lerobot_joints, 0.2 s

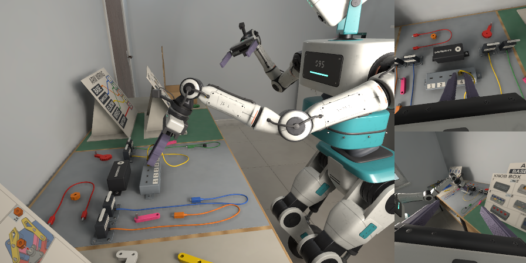R joints -15 58 68 117 -52 90 -6, 334 -352 302, 55 76 -33, 67 -65 -37, 128. L joints 64 -9 -22 51 5 -82 21, 729 59 51, 54 -3 -84, -5 -100 1, 22. Torso joints 267. Base. Camera 684 789 419, -13 -92 -36, -99 16 -4
{"right_j1.pos": -15.2, "right_j2.pos": 57.8, "right_j3.pos": 68.2, "right_j4.pos": 117.3, "right_j5.pos": -51.7, "right_j6.pos": 90.0, "right_j7.pos": -6.4, "right_grip.pos": 100, "left_j1.pos": 63.6, "left_j2.pos": -9.5, "left_j3.pos": -22.3, "left_j4.pos": 50.5, "left_j5.pos": 5.3, "left_j6.pos": -82.2, "left_j7.pos": 21.1, "left_grip.pos": 17, "t1.pos": 266.8, "forward.pos": 0.0, "left.pos": 0.0, "turn_left.pos": 0.0}

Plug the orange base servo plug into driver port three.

{"right_j1.pos": -15.2, "right_j2.pos": 57.8, "right_j3.pos": 68.2, "right_j4.pos": 117.3, "right_j5.pos": -51.7, "right_j6.pos": 90.0, "right_j7.pos": -6.4, "right_grip.pos": 100, "left_j1.pos": 62.6, "left_j2.pos": -8.9, "left_j3.pos": -22.2, "left_j4.pos": 55.6, "left_j5.pos": 5.4, "left_j6.pos": -86.1, "left_j7.pos": 21.2, "left_grip.pos": 17, "t1.pos": 266.8, "forward.pos": 0.0, "left.pos": 0.0, "turn_left.pos": 0.0}
